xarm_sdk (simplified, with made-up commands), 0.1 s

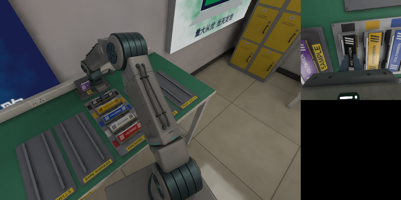R 640 109 31, 1 0 -100, -97 -24 -1, 14. Base. Camera -9 115 674, 59 -29 -75, -44 -90 0
arm.set_servo_cartesian([640.5, 109.3, 31.0, -179.5, -0.1, -76.4])
arm.set_gripper_position(107)
base.move(0.0, 0.0, 0.0)

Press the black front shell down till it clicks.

arm.set_servo_cartesian([639.3, 109.0, 43.9, -180.0, -0.1, -76.4])
